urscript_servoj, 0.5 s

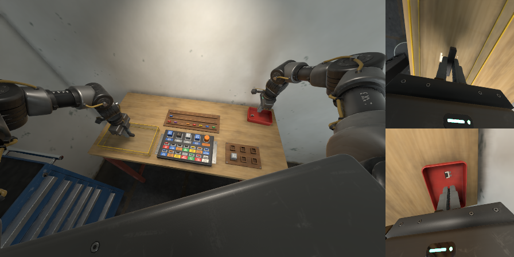R joints 89 51 -124 63 -54 10 -140, 561 -570 43, 9 -6 -99, 92 -39 10, 4. L joints 91 22 -127 78 -55 8 35, 583 249 35, 0 0 -100, 92 -39 0, 13. Torso joints 886. Base. Head -14 56. Camera 120 -17 660, 54 -14 -83, -24 -97 0
servoj([1.5492, 0.8906, -2.1674, 1.1023, -0.9376, 0.1682, -2.4378]) # right
rq_move(246) # right
servoj([1.5872, 0.3802, -2.2080, 1.3532, -0.9543, 0.1417, 0.6087]) # left
rq_move(224) # left
set_torso([0.886])
set_base([0.000, 0.000, 0.0000])
set_head([-0.2450, 0.9763])

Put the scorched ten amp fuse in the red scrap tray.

servoj([1.4941, 0.8693, -2.1643, 1.0623, -0.8947, 0.1724, -2.4371]) # right
rq_move(255) # right
servoj([1.5891, 0.3810, -2.2073, 1.3563, -0.9556, 0.1412, 0.6100]) # left
rq_move(255) # left
set_base([0.000, 0.000, 0.0002])
